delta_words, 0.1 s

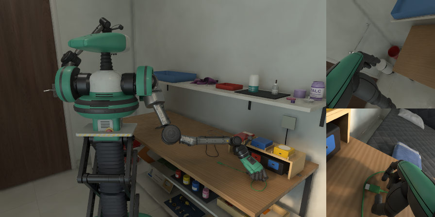R 471 631 948, 19 97 14, 56 0 -83, 20, tips 16 22 107, 17 71 108, 6 43 71, -10 41 62, -22 40 55. L -363 10 1590, 0 100 0, -2 0 -100, 96, tips 15 12 123, 21 -106 124, 4 -106 125, -13 -107 122, -28 -104 102. Base. Camera 636, 0 26 97, 100 1 0

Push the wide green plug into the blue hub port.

R left 18 up 20 near 12 cw 2 close 5t500504500i500497500m500500503r500500502l501499504 L right 0 B500500500
